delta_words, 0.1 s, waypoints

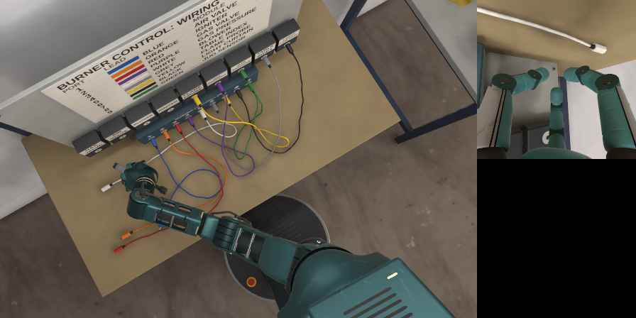R -374 1203 116, -67 68 30, -69 -41 -60, 25, tips 0 -21 153, 18 10 152, -18 10 152. Base. Camera 1281, 0 99 13, 100 0 0

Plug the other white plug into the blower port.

R left 34 down 10 near 33 tipaway 2 ccw 29 tipleft 1 open 1t500501500i500500500m501500500 B500500500
